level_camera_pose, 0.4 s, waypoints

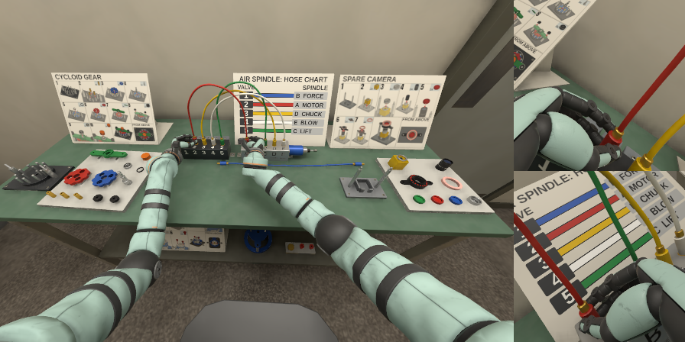R -39 432 565, -60 30 74, 79 5 62, 9, tips 12 27 104, 19 49 105, 2 49 105. L -264 435 572, 64 28 72, 74 3 -67, 9, tips 15 -27 104, 23 -48 105, 4 -49 104. Base. Camera 516, 0 74 68, 100 1 0
R490608391440530574579505562009t500500500i500500500m500500500 L434609393564528572574503433009t500500500i500500500m500500500 B500500500

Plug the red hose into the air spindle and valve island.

R490609392440530574579505562000t504530485i497479490m501488494 L434610394564529572574503433000t501471486i493518491m500511495
